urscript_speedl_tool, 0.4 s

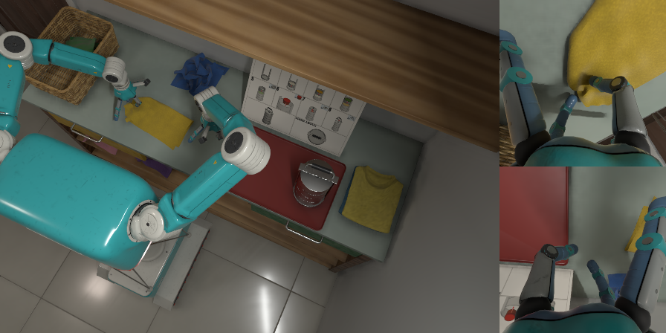R -127 1201 573, 1 100 0, -43 0 90, 24, tips 0 -19 123, 96 0 108, 0 19 123, -96 0 108. L -475 1307 753, -1 100 -1, 86 0 -51, 30, tips 0 22 123, 97 0 108, 0 -22 123, -96 0 109. Base. Camera 1330, 0 94 34, 100 0 0

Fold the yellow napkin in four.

speedl(in_tool([-0.004, -0.005, -0.001, 0.00, 0.00, 0.00]), a=5) # right
rq_move(207) # right
set_thumb([0.000, 0.000, 0.000]) # right
set_index([0.000, 0.000, 0.000]) # right
set_middle([0.000, 0.000, 0.000]) # right
set_ring([0.000, 0.000, 0.000]) # right
speedl(in_tool([-0.001, 0.002, -0.042, 0.00, 0.00, 0.00]), a=5) # left
rq_move(193) # left
set_thumb([0.000, 0.000, 0.000]) # left
set_index([0.000, 0.000, 0.000]) # left
set_middle([0.000, 0.000, 0.000]) # left
set_ring([0.000, 0.000, 0.000]) # left
set_base([0.000, 0.000, 0.000])
